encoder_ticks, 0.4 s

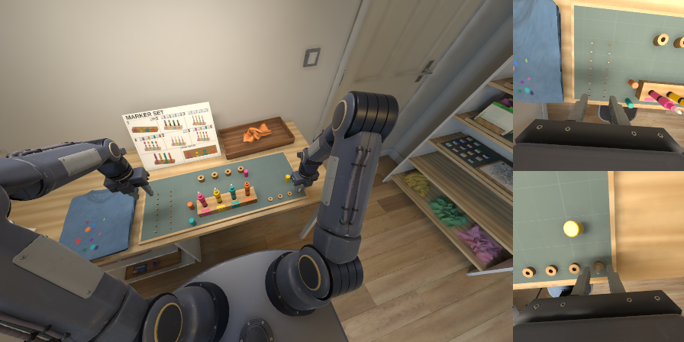R joints 3 37 -26 110 -6 28 -18, 408 -346 55, 0 0 -100, 0 -100 0, 30. L joints -4 26 -14 96 -16 57 0, 470 295 200, 0 0 -100, 1 -100 0, 40. Torso joints 552. Base. Camera 45 -21 759, 59 -17 -79, -28 -96 0
2078,2470,1754,3294,1976,2369,1847,30,2006,2339,1890,3138,1863,2700,2053,40,552,0,0,2048

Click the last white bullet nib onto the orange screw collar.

2085,2482,1759,3292,1977,2362,1843,0,2006,2339,1890,3138,1863,2700,2053,40,552,0,0,2048
